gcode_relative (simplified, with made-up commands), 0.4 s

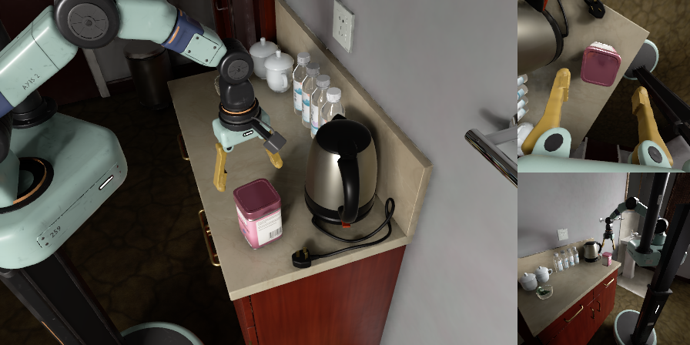R 304 261 184, 1 0 -100, -58 -81 0, 100. Camera 620 -207 727, -38 61 -70, 88 46 -8

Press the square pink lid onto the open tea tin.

G91 G1 X-3.7 Y-3.1 Z20.2 A0.0 B0.0 C0.0 S100.0
